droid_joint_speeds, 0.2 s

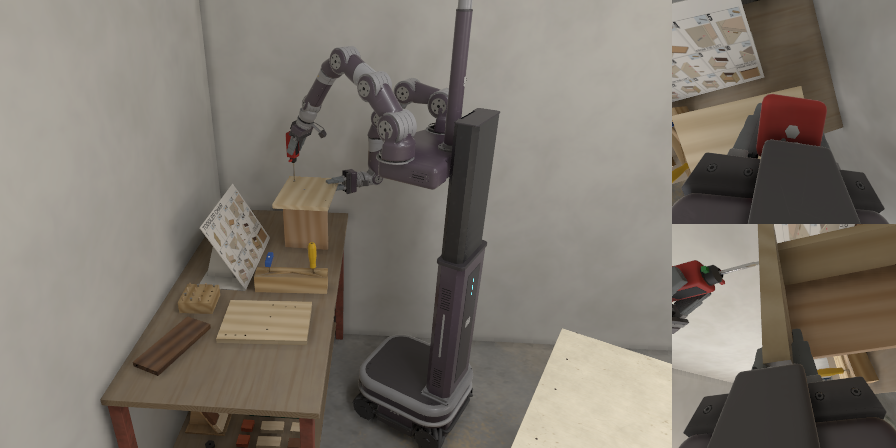R joints -1 80 47 53 -60 -90 90, 468 9 1030, 49 87 -1, 0 0 -100, 22. L joints -14 44 10 89 -25 15 40, 596 79 1187, 43 0 -90, 6 -100 2, 46. Torso joints 976. Base. Camera -752 1712 1908, 51 -73 -45, -82 -57 0

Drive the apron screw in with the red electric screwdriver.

[0.00, 0.00, 0.00, 0.00, 0.00, 0.00, -0.01, 1.00, 0.00, -0.02, 0.00, 0.01, 0.01, 0.01, -0.02, 0.62, 0.000, 0.000, 0.000, 0.00]
